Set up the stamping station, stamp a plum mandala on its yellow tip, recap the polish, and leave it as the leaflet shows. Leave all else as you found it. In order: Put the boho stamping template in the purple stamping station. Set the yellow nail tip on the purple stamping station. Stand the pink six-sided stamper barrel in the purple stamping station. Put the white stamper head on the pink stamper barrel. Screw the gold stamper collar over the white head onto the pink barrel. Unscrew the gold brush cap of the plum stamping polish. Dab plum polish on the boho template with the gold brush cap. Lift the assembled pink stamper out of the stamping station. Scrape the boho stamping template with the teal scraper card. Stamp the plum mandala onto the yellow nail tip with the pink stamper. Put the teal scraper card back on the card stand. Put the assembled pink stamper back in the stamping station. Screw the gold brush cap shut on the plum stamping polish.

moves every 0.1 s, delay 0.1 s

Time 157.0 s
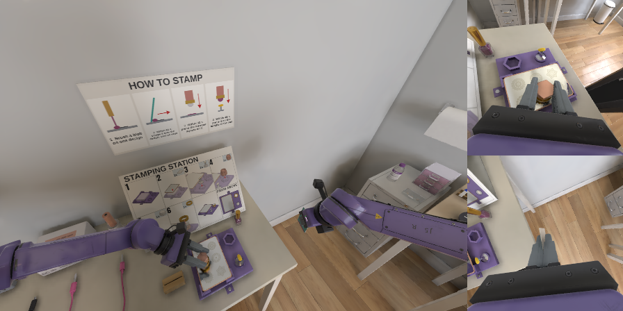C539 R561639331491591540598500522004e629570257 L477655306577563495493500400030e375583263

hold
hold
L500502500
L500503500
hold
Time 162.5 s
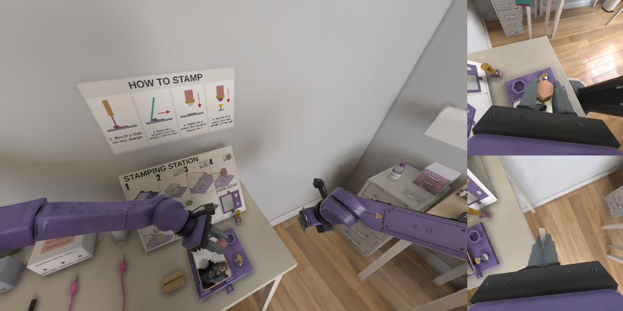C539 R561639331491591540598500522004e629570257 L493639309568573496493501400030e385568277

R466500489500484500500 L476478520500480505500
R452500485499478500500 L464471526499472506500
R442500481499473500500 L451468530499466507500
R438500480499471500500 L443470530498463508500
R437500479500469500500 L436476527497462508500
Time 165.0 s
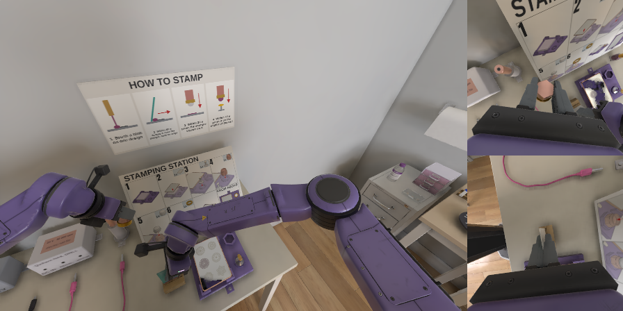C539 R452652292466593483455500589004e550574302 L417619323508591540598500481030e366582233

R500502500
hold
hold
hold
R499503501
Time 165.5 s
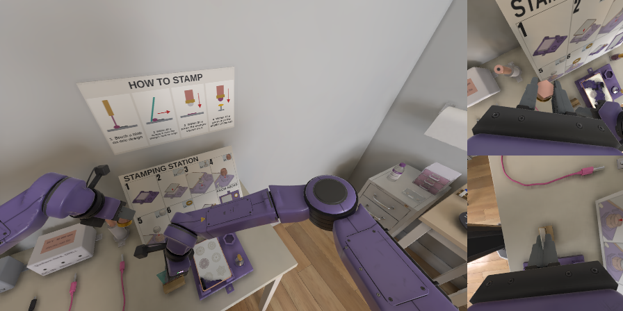C539 R451653292467593484455500589004e549574302 L417619323508591540598500481030e366582233

R497506502
R497507502
R499505501
R500504500
hold
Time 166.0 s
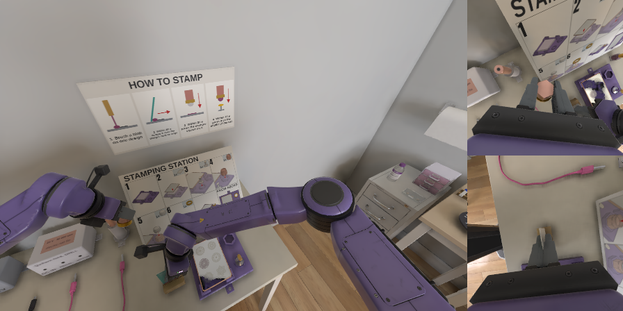C539 R451655293467593483455500589004e548576302 L417619323508591540598500481030e366582233

R501502499
hold
R501501499
R501501499
R501501498
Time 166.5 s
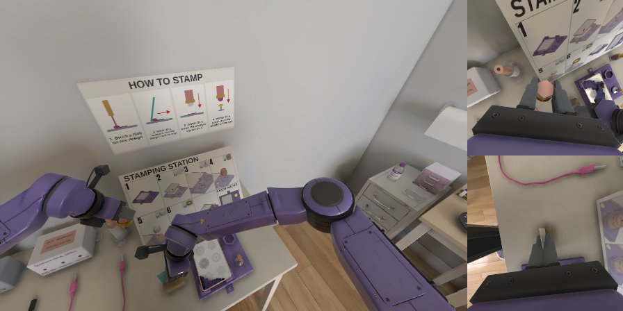C539 R451655293466593484455500589004e548576302 L417619323508591540598500481030e366582233

R501501498
R501502499
R500503500
R500504501
R500506501
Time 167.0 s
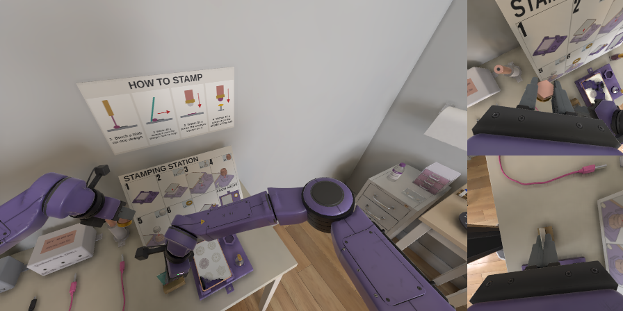C539 R451655293466593483455500589004e548576302 L417619323508591540598500481030e366582233

hold
L499500500
hold
hold
hold
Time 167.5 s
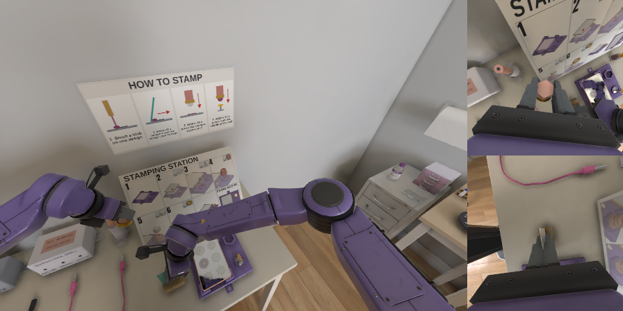C539 R450655293466592483455500589004e548577302 L417619323508591540598500481030e366583233

R500501500
R500497500
R500496501
R499496502
R500499502
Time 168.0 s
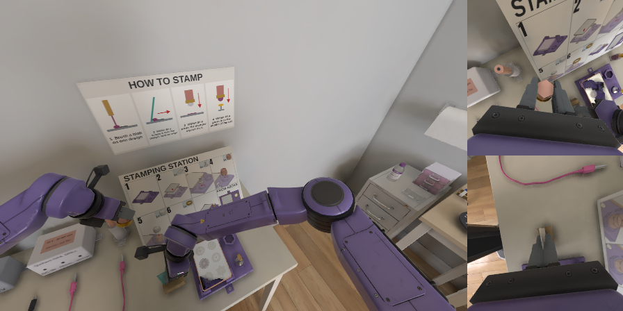C539 R451655293467593483455500589004e548576302 L417619323508591540598500481030e366583232

R500502501
R500504500
R500504500
hold
R501501499
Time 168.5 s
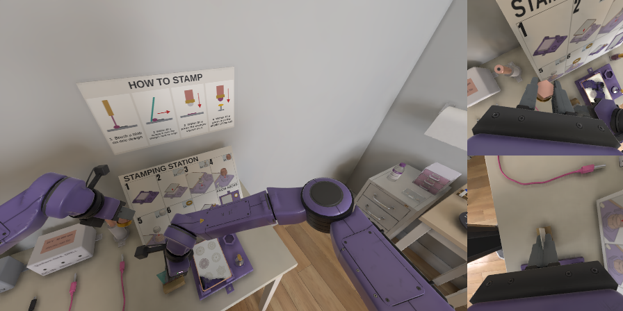C539 R450655293467593483455500589004e548576302 L417619323508591540598500481030e366583233

hold
R501501498
R501501498
hold
R501501498
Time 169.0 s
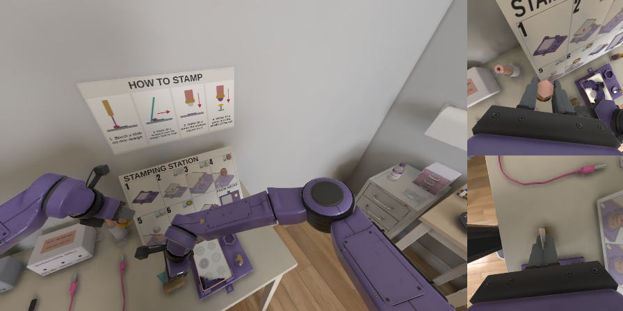C539 R451655293466593484455500589004e548576302 L417619323508591540598500481030e366583233

hold
R501502500
R500503501
R500504501
R500506501
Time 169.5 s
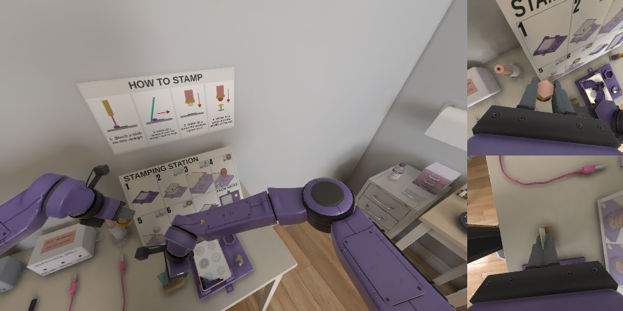C539 R451655292466593483455500589004e548576302 L417619323508591540598500481030e366583233

hold
hold
R501501501
R502497502
R502496503
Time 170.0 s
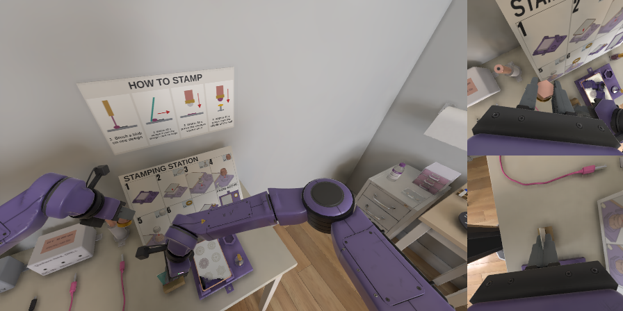C539 R450655293466592483455500589004e548577302 L417619323508591540598500481030e366583233

R500496503
R500499502
R500502501
R500504500
R500504500
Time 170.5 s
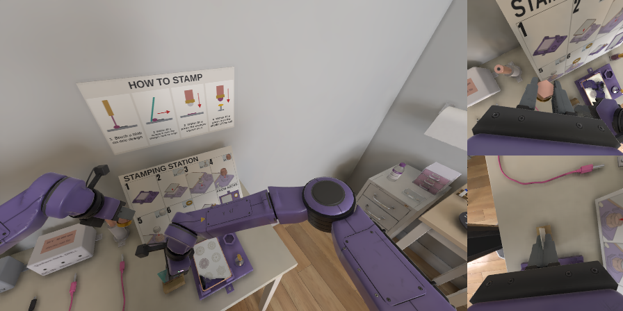C539 R451655294467593484455500589004e548576302 L417619323508591540598500481030e366583233

hold
R501502499
hold
R501502498
R501502498
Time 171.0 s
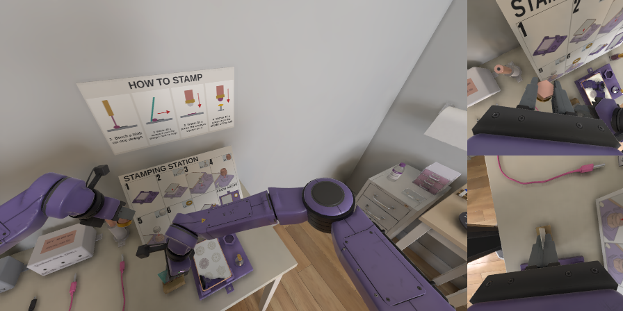C539 R451655293466593484455499589004e549576302 L417619323508591540598500481030e366583233

R501502497
R502502497
hold
R502502498
hold
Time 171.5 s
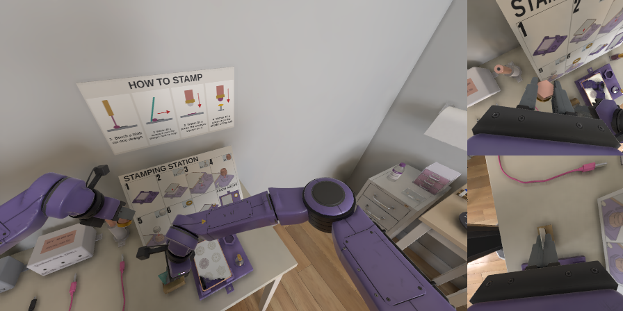C539 R451656293467593484455500589004e549576302 L417619323508591540598500481030e366583233

R500500500
R499500501
R499502501
R499503501
R500503501
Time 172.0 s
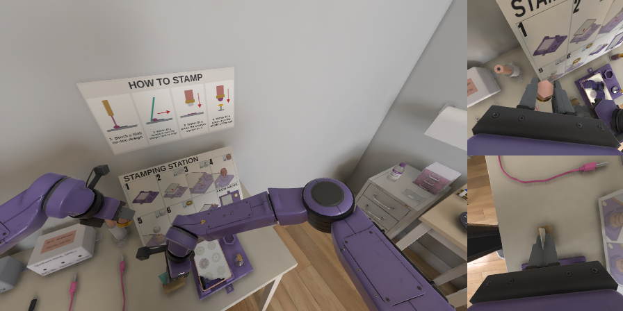C539 R451656293467593483455500589004e549577302 L417619323508591540598500481030e366583233

hold
hold
hold
R500503500
R500506500
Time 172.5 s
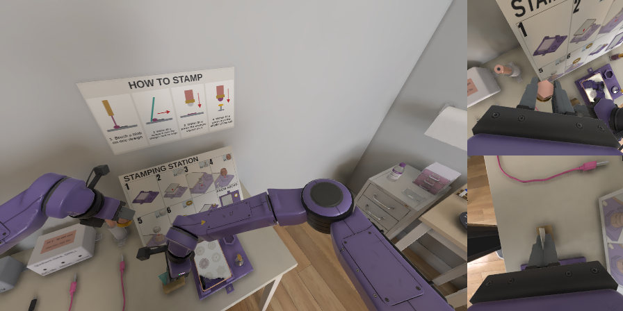C539 R451657293467593483455500589004e548577302 L417619323508591540598500481030e366583233

R500509500
R501509500500500500522
hold
R500503499
hold
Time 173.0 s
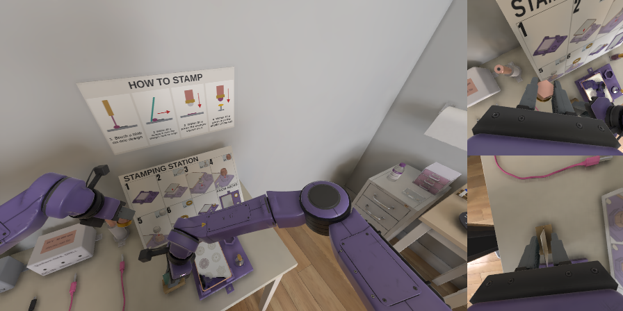C539 R451660293467593483455500589026e548579302 L417619323508591540598500481030e366583233

R500499499
R500492500
R500483500
R500471500
R501463500
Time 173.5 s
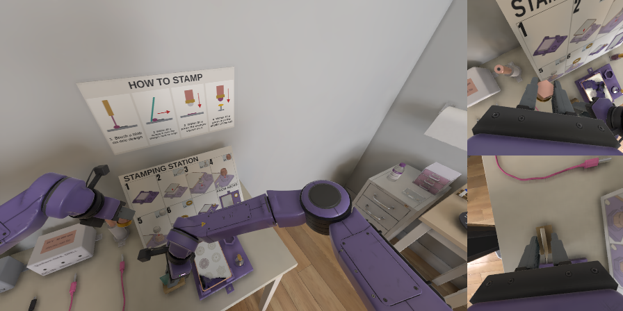C539 R451658293467593484455500589026e548578302 L417619323508591540598500481030e366583233

R501463500
R500471500
R500483500
hold
hold
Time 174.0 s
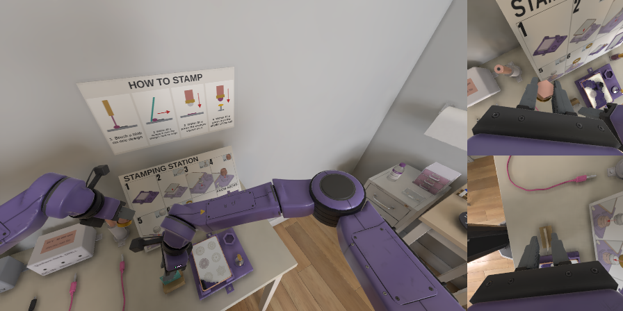C539 R451644293467593484455500589026e550571302 L417619323508591540598500481030e366583233

hold
R502492500500504500500 L499496504502502504500
R504482502500509498500 L498491510504505508500
R509465504501518497500 L495482519507510515500
R513452506501526495500 L494474527510515521500
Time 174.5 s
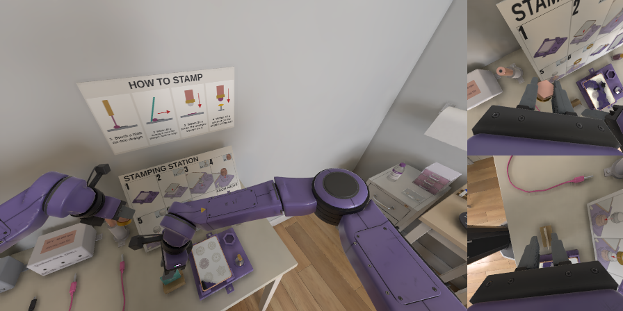C539 R452642293467593485459500591026e552569302 L417618324506591541598504478030e366580234

R518442507501531494500 L495468533513518527500
R520439507501533493500e513450486 L498465536514520529500e508459521
R524438508500534492500 L502465537514521530500
R526439508500534492500 L506466536514522530500
R530441510499534493500 L511467535514523530500
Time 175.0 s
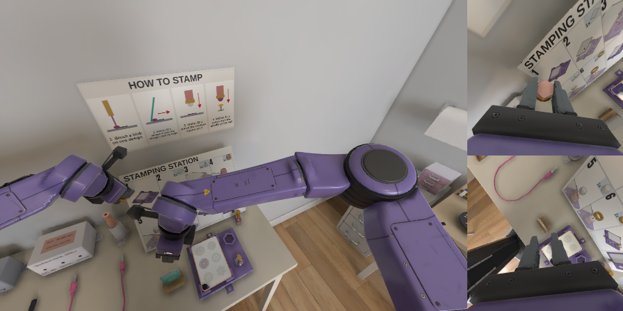C539 R459618296472596500502500600026e557550298 L415605338485580558580544459030e369563242

R534443510498534493500 L517468533515523529500
R539445511497534493500 L523469531515523529500
R543447511496534493532 L528471529515522529500
R546452512495534494500 L533473527516522529500
R550456513495534494500 L538475524516522528500
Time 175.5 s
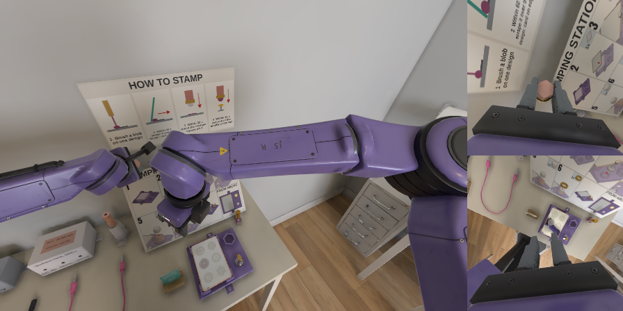C539 R474593301485598509552500585035e566535289 L422591353478557579535581452030e376549251

R554461514494534494500 L544477520517523528500
R557466515494534495500 L548479515517522528500
R560472515493534496500 L553482510519522527500
R562478515493533496500 L557485505520521527500e523487523
R562485515494529497500 L561488500521521526500
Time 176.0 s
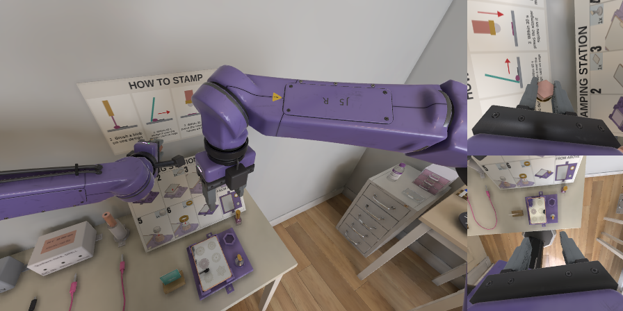C539 R498576307496600506588501548058e580528280 L441581362489526596482594472030e385540260

R558493515495523497500 L564490494522520526500
R541504511497514498500 L566494487523520525500
R523513506 L567498481525519524500
R508515502 L566501475526517522500
R501510501 L564503470526516519500e551495531
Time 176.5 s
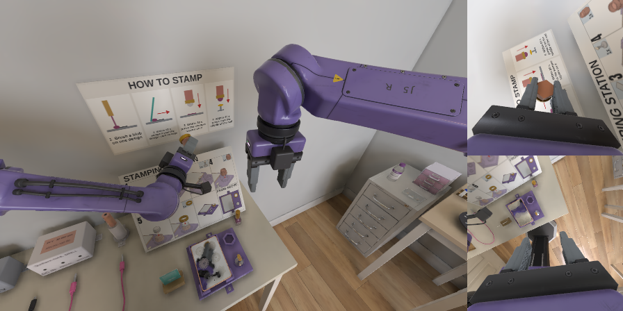C539 R519574312500600500598500519058e593529274 L469577359515494599443581514030e399534271

L561506465526514518500e555499530
R500502500 L559508461526513516500e557504528
L556511457527511514500e562508526
L553513454527510512500e563514524
L548516450527509511500e560521522
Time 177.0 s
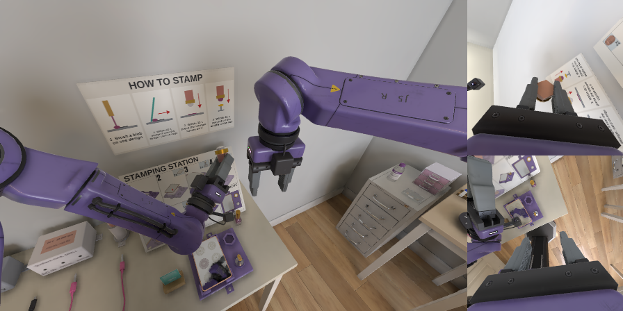C539 R519577313500600500598500519058e594530275 L496580344541465584432550554030e424533284

L544518448527508509500e552528521
L539521447527506507500e532543525
L535520450525505506500e510556527
L526516460521503504500e498551522
L517511471515502503500
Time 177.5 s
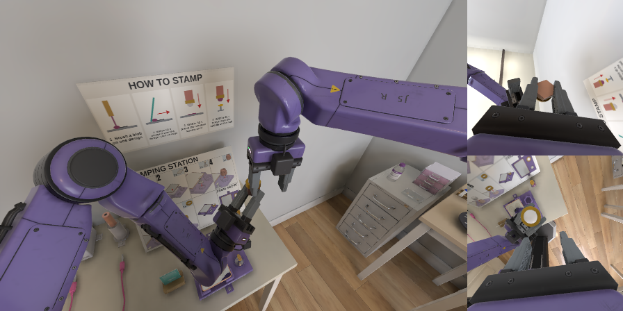C539 R519577313500600500598500519058e593530275 L516589322556442560434514574030e443548295

L509506484
L504502492504501501500
hold
hold
hold
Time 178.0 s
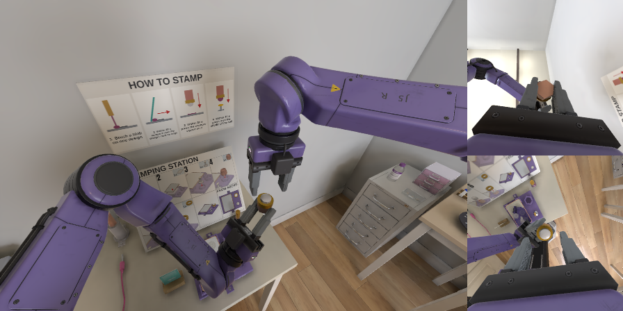C539 R519577313500600500598500519058e593530275 L521591314558436551436502576030e442558299

hold
hold
R500505500499500502500
R500512500498500503500
R499519500498500503500
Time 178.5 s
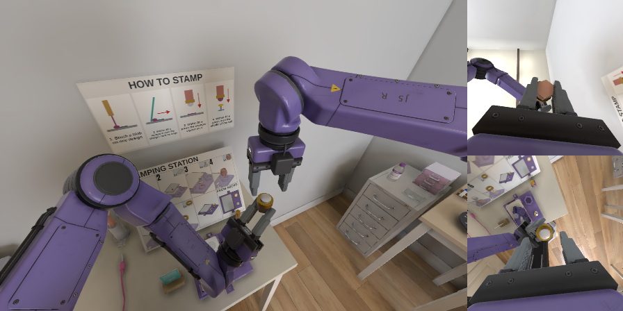C539 R519577313500600500598500519058e594530275 L521591314558436550436502576030e442558299

R499523500499500502500
R499522499
R500518499500501501500 L500499500
R500512499
hold
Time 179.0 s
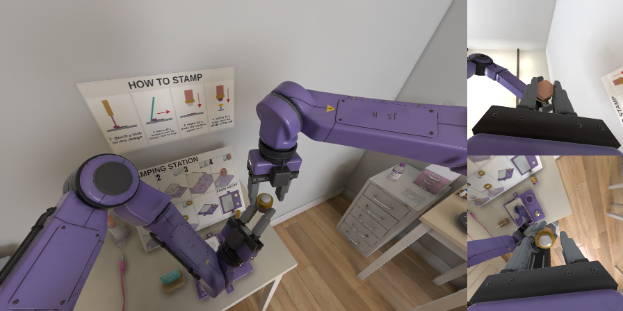C539 R519586312497600498598504518058e596534277 L521591314558436550436502576030e442557299

hold
hold
R499500500500500500473
hold
hold
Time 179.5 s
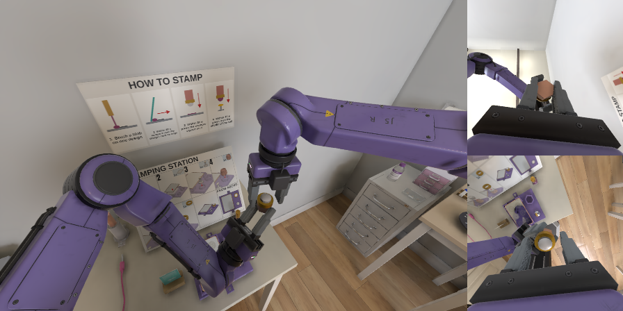C539 R519587312496600498598504518049e597535278 L521591314558436550436502576030e442557299

hold
hold
R500500500500500500491
hold
hold
